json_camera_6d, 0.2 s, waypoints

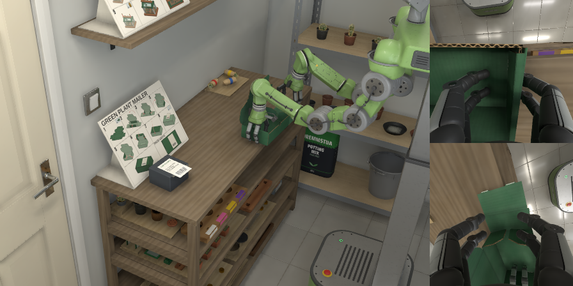R 346 -201 2555, -24 73 64, 64 62 -45, 56, tips 18 -36 146, 18 36 146, -18 36 147, -18 -36 146. L 192 -29 2410, -2 82 57, -55 47 -69, 42, tips 18 30 147, 18 -28 146, -18 -28 146, -18 30 146. Base. Camera 1306, 2 -84 -55
{"right": {"position": [0.346, -0.201, 2.555], "rotation": [0.726, -0.305, 0.617, 0.644, 0.615, -0.454], "gripper": 0.056, "thumb": [0.018, -0.036, 0.146], "index": [0.018, 0.036, 0.146], "middle": [-0.018, 0.036, 0.147], "ring": [-0.018, -0.036, 0.146]}, "left": {"position": [0.192, -0.029, 2.410], "rotation": [0.833, 0.326, -0.448, -0.554, 0.465, -0.691], "gripper": 0.042, "thumb": [0.018, 0.030, 0.147], "index": [0.018, -0.028, 0.146], "middle": [-0.018, -0.028, 0.146], "ring": [-0.018, 0.030, 0.146]}, "base": [0.000, 0.000, 0.000]}

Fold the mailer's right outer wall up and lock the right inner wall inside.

{"right": {"position": [0.344, -0.198, 2.557], "rotation": [0.714, -0.306, 0.629, 0.660, 0.596, -0.458], "gripper": 0.056, "thumb": [0.018, -0.036, 0.146], "index": [0.018, 0.036, 0.147], "middle": [-0.018, 0.037, 0.147], "ring": [-0.018, -0.037, 0.147]}, "left": {"position": [0.193, -0.017, 2.414], "rotation": [0.834, 0.315, -0.453, -0.551, 0.447, -0.705], "gripper": 0.050, "thumb": [0.018, 0.030, 0.147], "index": [0.018, -0.036, 0.149], "middle": [-0.018, -0.037, 0.149], "ring": [-0.018, 0.030, 0.146]}, "base": [0.000, 0.000, 0.000]}
